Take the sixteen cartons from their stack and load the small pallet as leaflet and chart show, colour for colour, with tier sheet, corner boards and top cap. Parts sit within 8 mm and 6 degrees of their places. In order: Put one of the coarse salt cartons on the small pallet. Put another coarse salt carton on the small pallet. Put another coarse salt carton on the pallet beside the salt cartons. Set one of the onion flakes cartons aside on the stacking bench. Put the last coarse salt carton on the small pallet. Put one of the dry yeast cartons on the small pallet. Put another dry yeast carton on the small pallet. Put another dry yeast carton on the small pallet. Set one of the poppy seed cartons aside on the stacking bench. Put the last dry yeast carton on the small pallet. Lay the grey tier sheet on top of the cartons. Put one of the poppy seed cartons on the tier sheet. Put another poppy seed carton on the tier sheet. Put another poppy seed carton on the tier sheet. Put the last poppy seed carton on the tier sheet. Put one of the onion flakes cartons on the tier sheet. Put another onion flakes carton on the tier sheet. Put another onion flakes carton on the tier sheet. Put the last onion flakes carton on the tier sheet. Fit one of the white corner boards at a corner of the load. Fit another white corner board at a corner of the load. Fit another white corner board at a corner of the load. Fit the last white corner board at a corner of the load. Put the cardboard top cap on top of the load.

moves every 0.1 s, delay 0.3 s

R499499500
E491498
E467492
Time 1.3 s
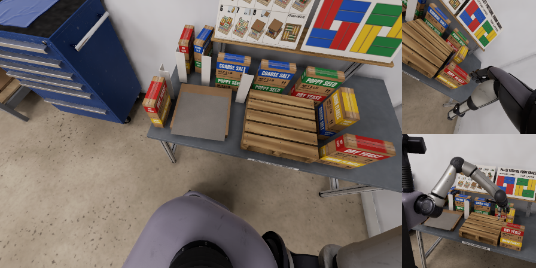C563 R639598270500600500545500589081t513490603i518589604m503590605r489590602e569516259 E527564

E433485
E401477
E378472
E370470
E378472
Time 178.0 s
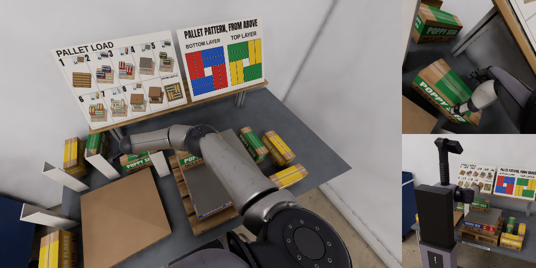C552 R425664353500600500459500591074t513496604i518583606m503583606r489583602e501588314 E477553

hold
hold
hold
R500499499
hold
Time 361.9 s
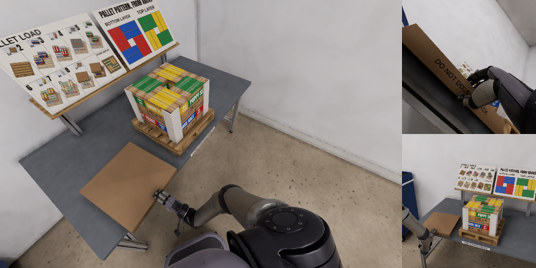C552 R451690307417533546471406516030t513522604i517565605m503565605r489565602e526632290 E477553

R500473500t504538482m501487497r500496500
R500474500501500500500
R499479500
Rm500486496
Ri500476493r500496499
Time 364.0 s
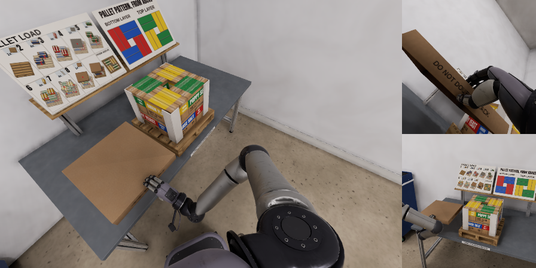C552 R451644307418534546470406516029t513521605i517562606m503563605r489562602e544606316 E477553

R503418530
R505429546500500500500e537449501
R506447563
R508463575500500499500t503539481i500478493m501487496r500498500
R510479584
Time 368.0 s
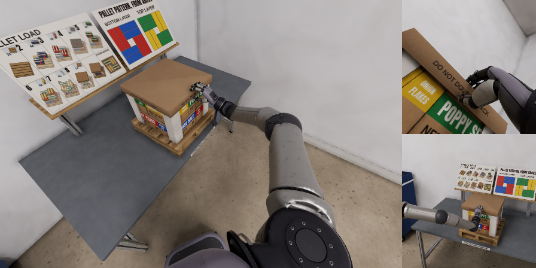C552 R492620402419535548472407521029t513521604i517562606m504563606r489563603e554584321 E477553

R500509498
R500505498
hold
hold
R499500499
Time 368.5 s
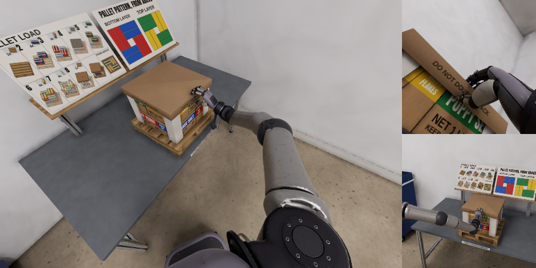C552 R492624402419534547474406521029t512521604i517562606m504563606r489563603e551589321 E477553

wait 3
R499500499500500500500t503522493i500489497m500493498r500498500
Rt500499500i500499500m500499500r500499500
Rt500498500i500501500m500501500r500501500
Rt500497500i500502500m500502500r500503500
Rt500496500i500503500m500504500r500504500
Rt500489500i500507500m500507500r500508500
Rt501481499i500515499m500514499r500512499
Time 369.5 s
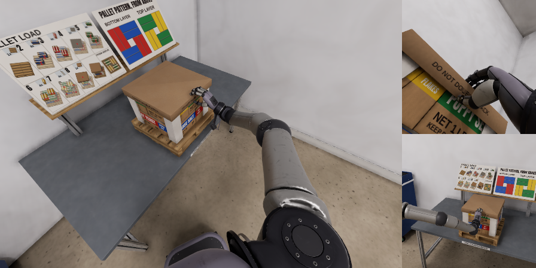C552 R492624402419534548474406521033t512519604i518565606m504565606r489565603e551589321 E477553

Ri500511499m500509499r500508499
Rt500493500i500503500m500502500r500502499
Rt500500501i500497500m500497500
Rt500503501
hold
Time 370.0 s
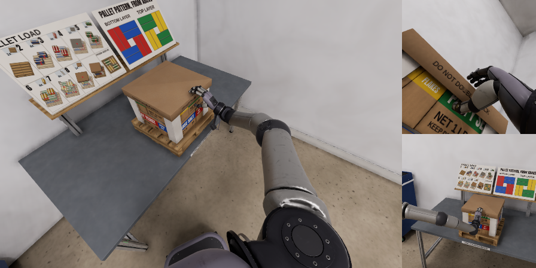C552 R492625402419534548474406521063t513502604i518578605m504577605r489576602e551589321 E477553

R503498496
R510498491500500499500
R521495484e532489493
R533491476
R542486470
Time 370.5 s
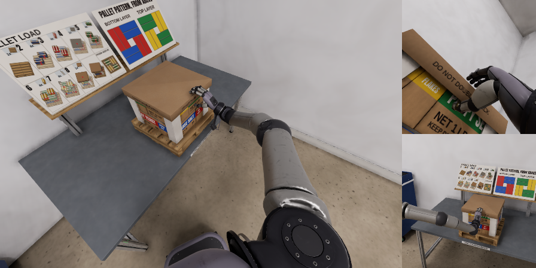C552 R493624401419534547474406521058t513504605i518574605m504575605r489575602e552588321 E477553

R547482466
R545482466
R540484469
R529488477
R517493486
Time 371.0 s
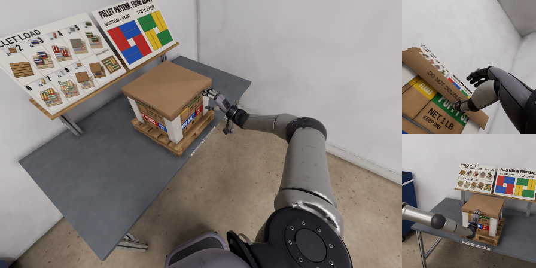C552 R509620391419534548473406522057t513504605i518574605m504575605r489575602e572580314 E477553

hold
hold
hold
hold
hold
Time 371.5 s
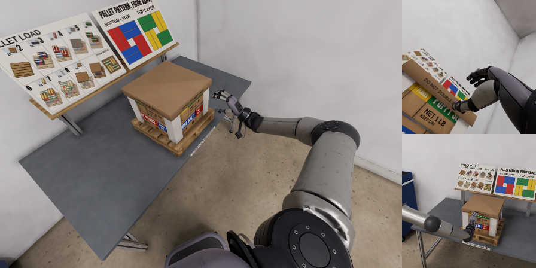C552 R516617385419534548473406522057t513504605i518574605m504575605r489575602e579577309 E477553

hold
hold
hold
hold
hold
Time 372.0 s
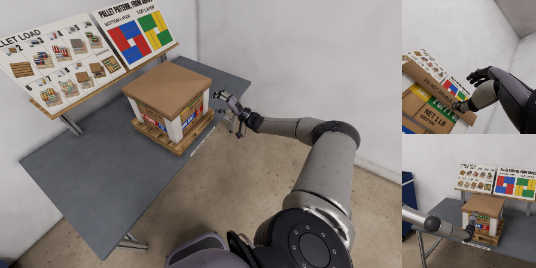C552 R516617385419534547473406521057t513504605i518574605m504575605r489575602e579577309 E477553

hold
hold
hold
hold
hold
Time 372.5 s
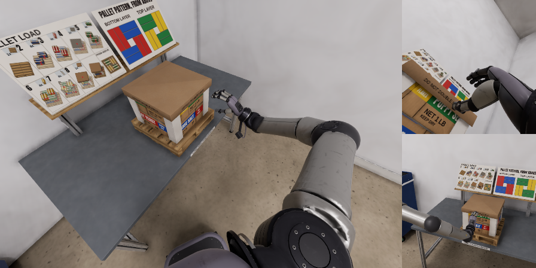C552 R516617385419534547473406521057t513504605i518574605m504575605r489575602e579577309 E477553

done
